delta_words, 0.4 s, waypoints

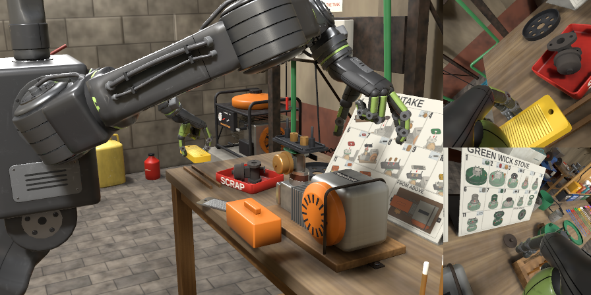R 255 211 866, 0 100 0, 85 0 -53, 96, tips 15 -9 124, 23 102 125, 6 103 125, -10 41 66, -21 39 60. L -95 398 1474, 0 100 1, -92 0 -40, 49, tips 15 -14 124, 24 -78 126, 7 -78 125, -10 -43 56, -22 -42 51. Base. Camera 474, -1 26 97, 100 4 0

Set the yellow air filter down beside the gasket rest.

R right 0t500500500i500501500m500500500r500500499l501500499 L left 3 down 43 away 4 tipaway 0 close 14t501483498i499509499m499507498r500500500l500500500 B500500500
